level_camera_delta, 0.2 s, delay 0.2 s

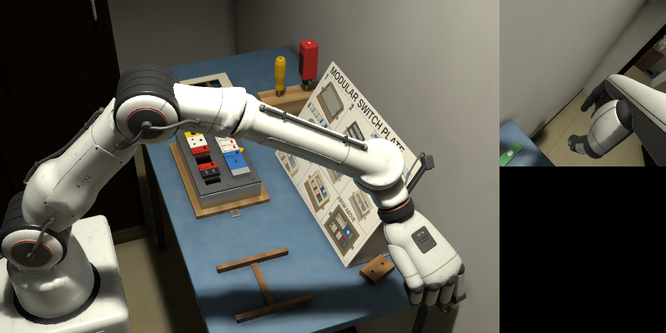R 340 1013 758, 11 99 8, 56 0 -83, 39, tips 21 25 177, 22 108 178, 9 62 105, -14 57 94, -30 56 84. Base. Camera 1155, 0 67 74, 100 1 0

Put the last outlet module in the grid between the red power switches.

R510517570503440494500i500500500m500500500l500500500 B500500500
